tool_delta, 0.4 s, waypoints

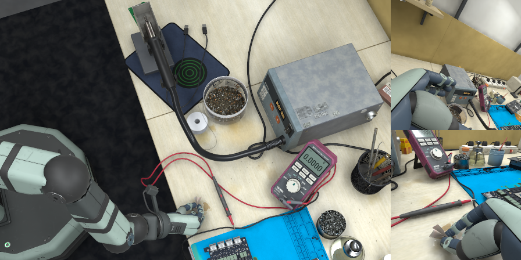R -30 1344 352, 30 70 64, 91 0 -42, 0, tips 13 32 104, 14 44 105, 6 36 59, -8 34 53. L -208 973 840, 25 23 -94, -95 -14 -29, 81, tips 13 10 103, 18 -89 104, 3 -89 105, -11 -90 102. Camera 1355, -2 92 39, 100 3 0

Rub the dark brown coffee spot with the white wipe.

R496495495500500500501t500502499i500499499m500500501r500500501 L500500500
